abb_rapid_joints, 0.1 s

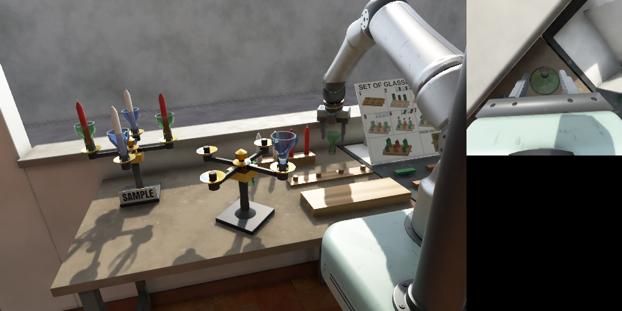R joints 9 58 0 70 -8 43 36, 715 -133 72, 15 -13 -98, -64 -76 0, 61. Torso joints 470. Base. Camera -282 416 488, 91 -14 -40, -18 -98 -7
MoveAbsJ [9.2,57.6,-0.2,70.1,-8.2,42.7,36.5], vmax, fine, tool0;
g_MoveTo 61.0;
Set_torso [469.6];
Set_base [0.0,0.0,0.0];

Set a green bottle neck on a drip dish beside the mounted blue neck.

g_MoveTo 48.5;
Set_base [0.0,-0.2,0.0];
